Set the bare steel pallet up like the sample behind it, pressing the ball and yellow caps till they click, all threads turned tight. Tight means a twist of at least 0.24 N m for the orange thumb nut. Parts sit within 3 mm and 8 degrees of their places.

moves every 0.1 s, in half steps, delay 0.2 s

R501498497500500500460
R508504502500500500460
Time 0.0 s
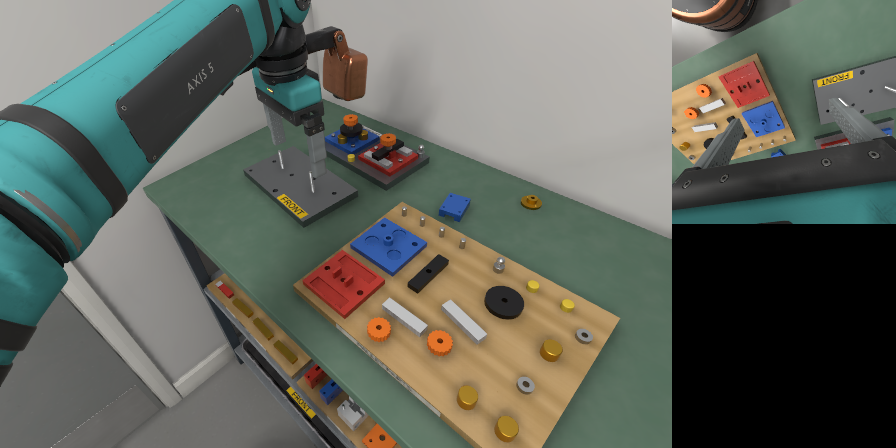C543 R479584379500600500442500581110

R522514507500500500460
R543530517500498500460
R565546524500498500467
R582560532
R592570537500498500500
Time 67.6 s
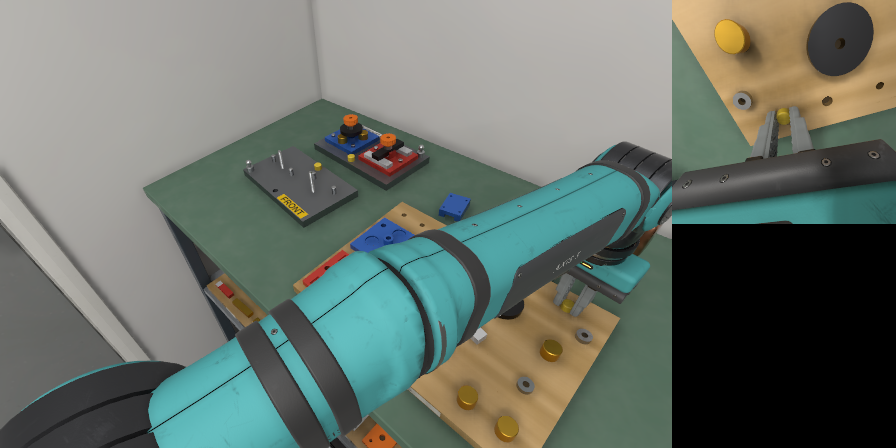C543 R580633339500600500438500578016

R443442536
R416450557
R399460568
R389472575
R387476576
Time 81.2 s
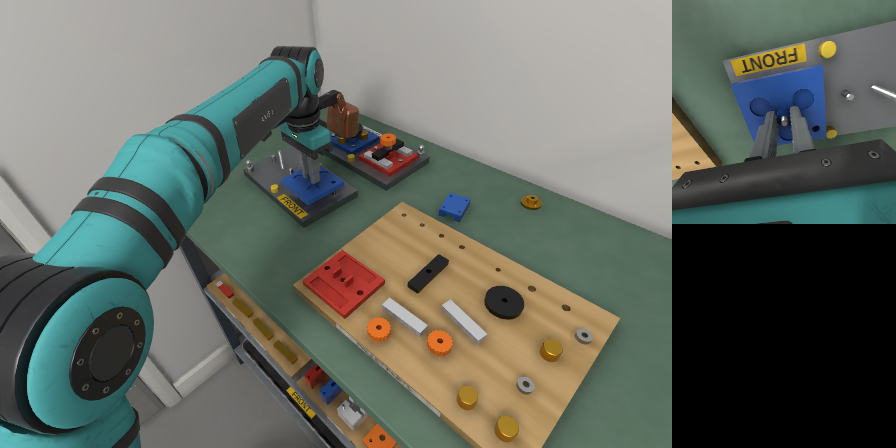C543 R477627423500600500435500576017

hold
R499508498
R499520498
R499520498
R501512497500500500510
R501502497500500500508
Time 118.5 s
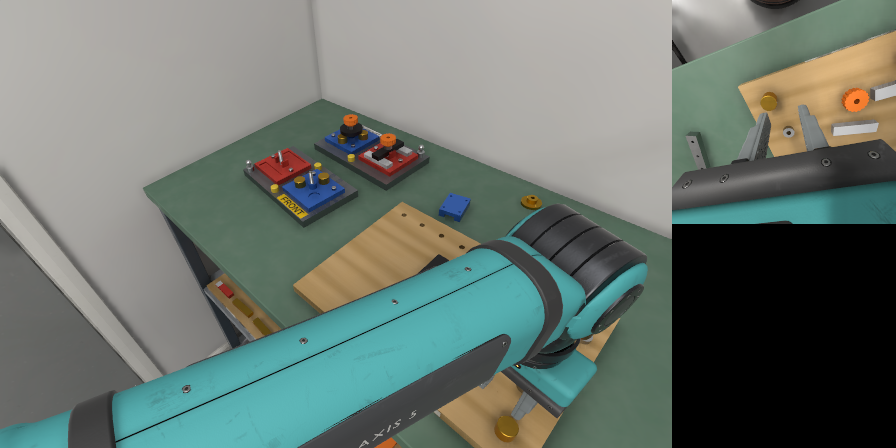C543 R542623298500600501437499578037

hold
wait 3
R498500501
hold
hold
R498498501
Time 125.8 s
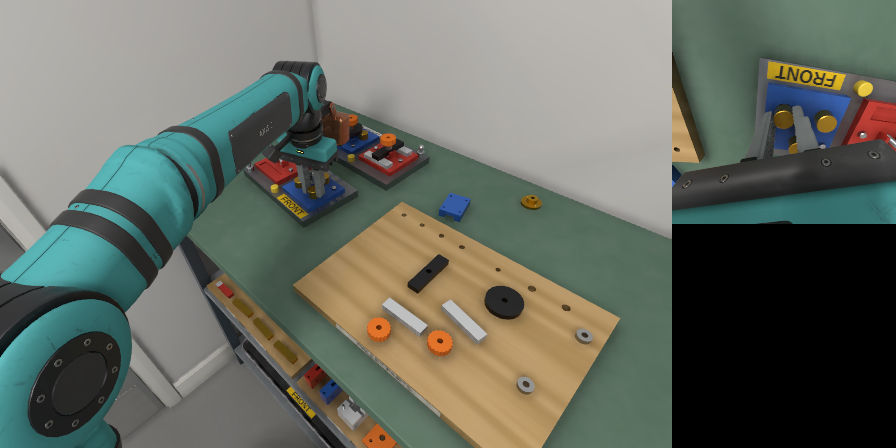C543 R478631415500600500413500549024

R499498498500500500510
R499498498500500500508
hold
hold
hold
hold
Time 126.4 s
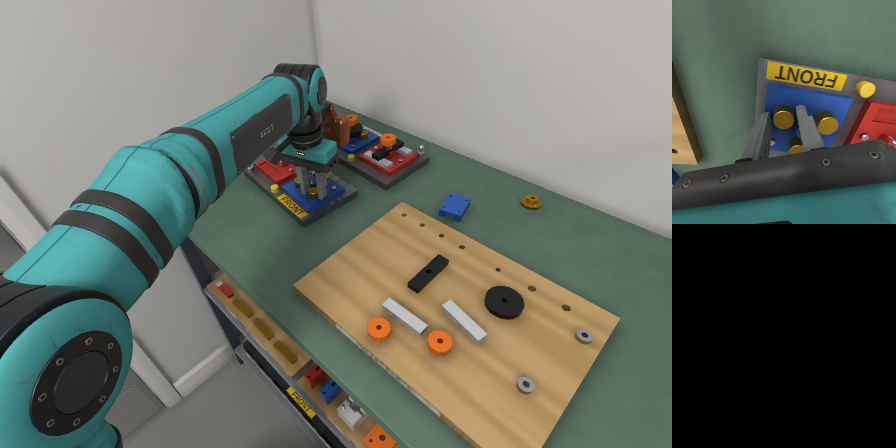C543 R478631415500600500413500549032

R499480496
R503460493
R514438478500504500500
R530428458500508500540
R551434429500512500540
R567446406502516499540
R577462392500518500524
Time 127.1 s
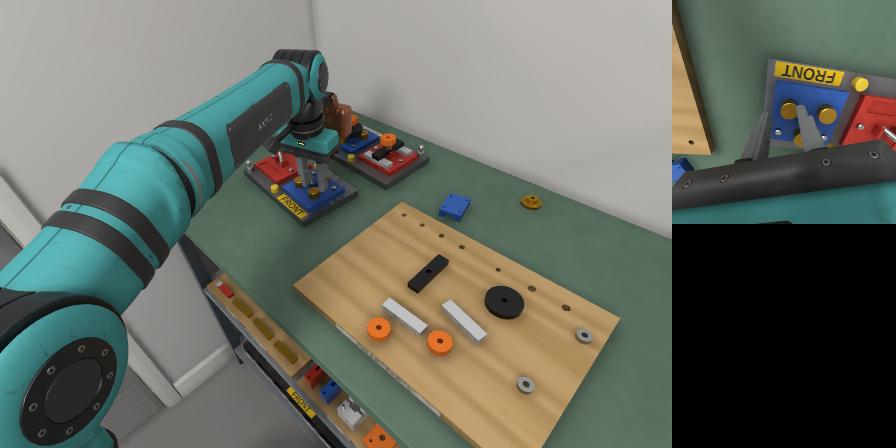C543 R481621411500600500414500551053

R580472390500520500500
R582480389500518500500
R582486389499518498500
R582488386499518498500
R582492386499518498500
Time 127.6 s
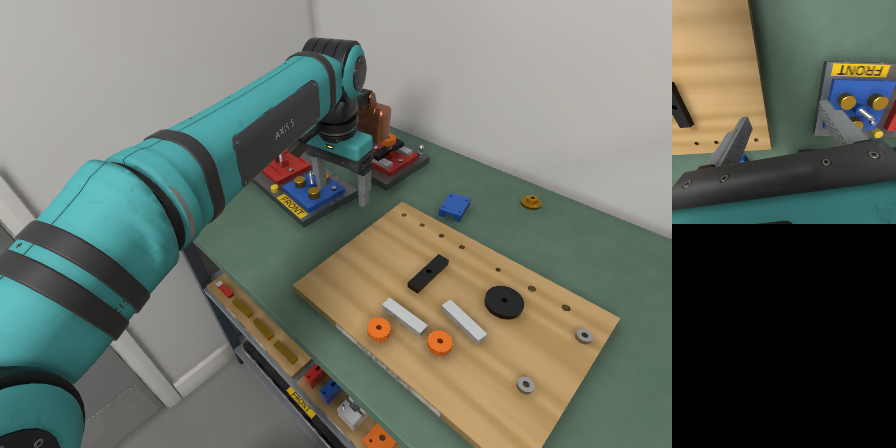C543 R496615391499600500421499561087

R582494386500520500500
R582498386499520498500
R582502386499520498500
R582508386499518498500
R582514386499518498500
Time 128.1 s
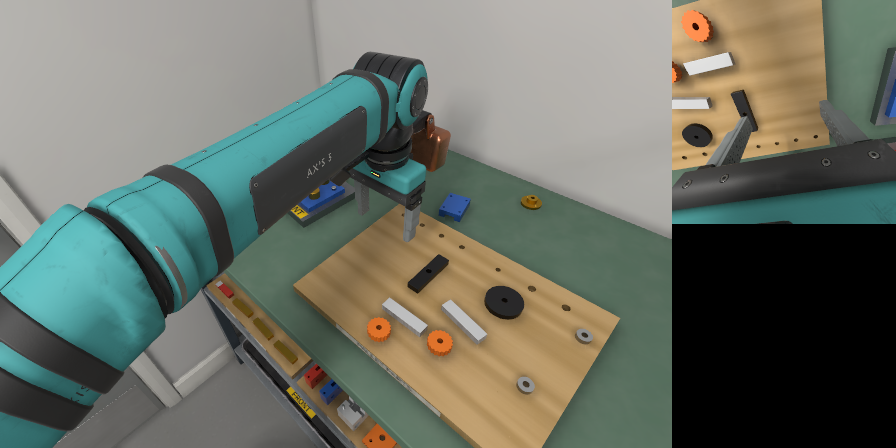C543 R514614367499600501430499572087

R582520389499518498500
R579530396499518498500
R570540407500518500500
R551548429500516500500
R532546454499514498500
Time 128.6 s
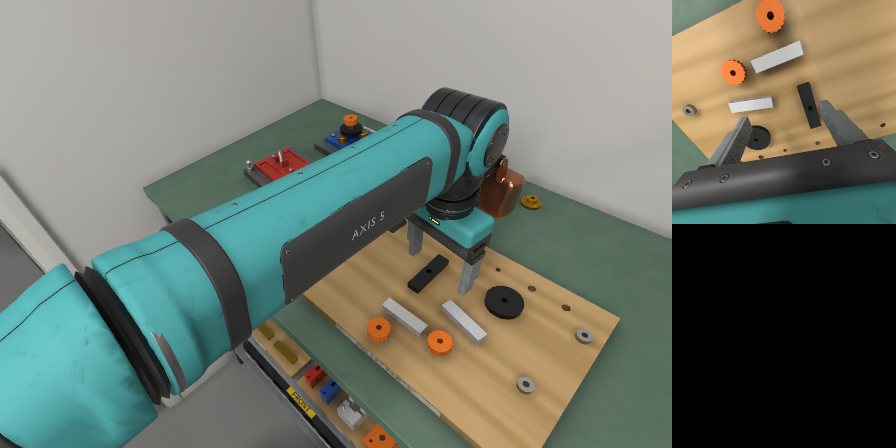C543 R534618342500600501442499581087

R514532478
hold
R501504497
hold
hold
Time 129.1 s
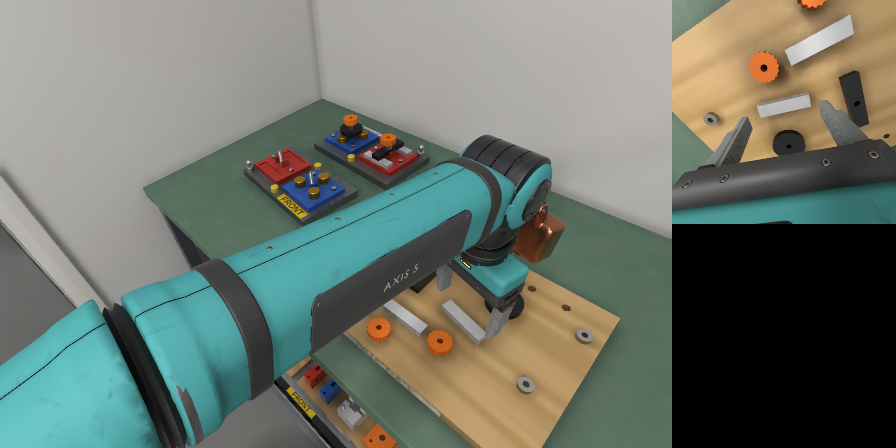C543 R539626334500600500448500586087

hold
hold
R498498501
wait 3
R498512497500498500500
R498526497500496500500
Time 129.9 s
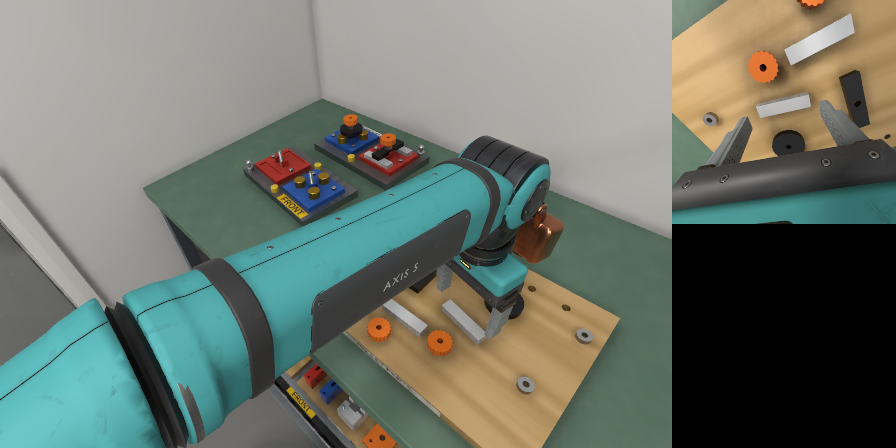C543 R539626335500600500448500586087

R498534497
R499532498
R499524498
R499516498
hold
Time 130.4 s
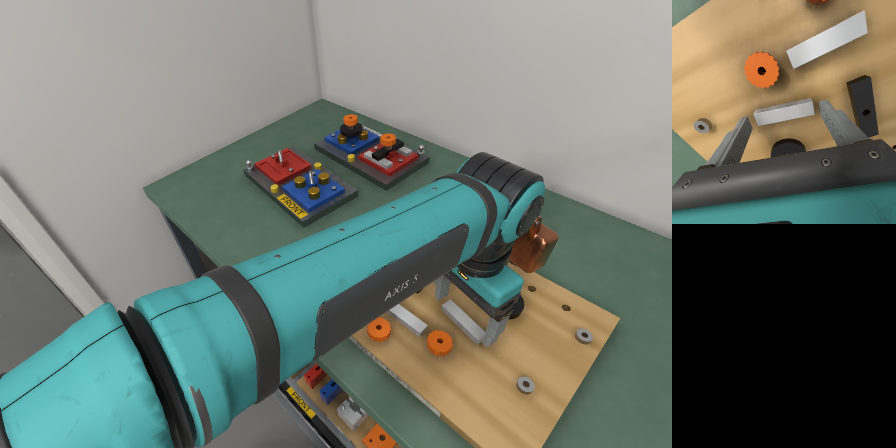C543 R539632334500600500447500585087

R499502498
hold
R499498498500500500460
R499498498500500500460
R499498498500500500460
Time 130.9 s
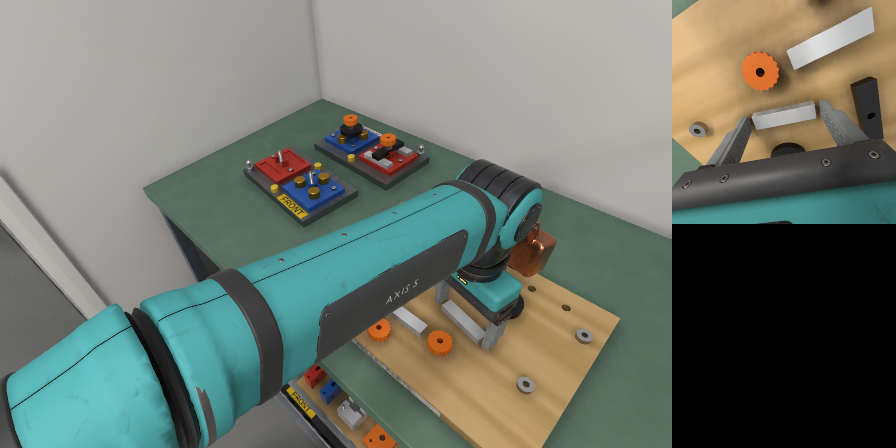C543 R539633334500600500447500585087

R499498498500500500490
R499498498500500500490
R499498498500500500490
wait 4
R497480502
R491462508
R476444533
R460438559500498500500
R445442586
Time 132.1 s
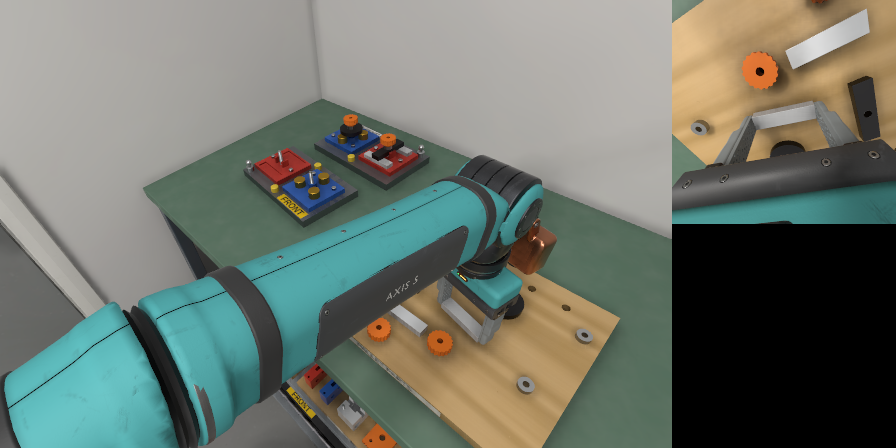C543 R539630335500600500447500585075

R436450601
R430460610501498502500
R426468613501496502500
R425474614
R423478615501496502500
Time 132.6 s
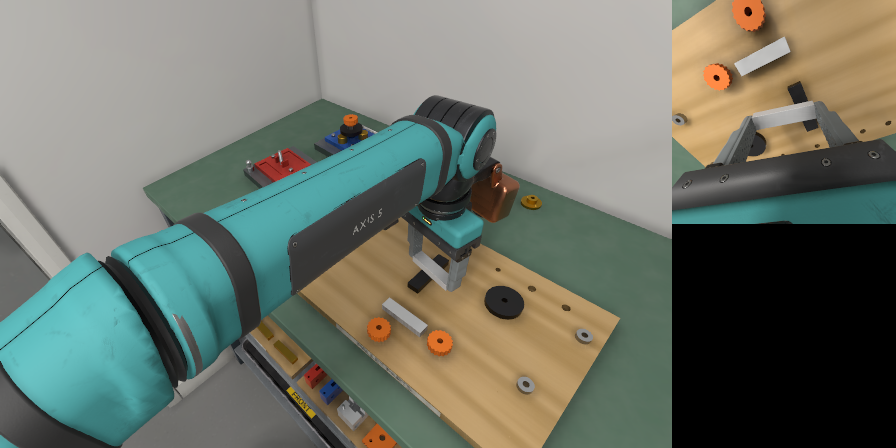C543 R528620352500600499446501584075

R423482615
R424486616503496501500
R424488616
R426490615
R426492615500498500500
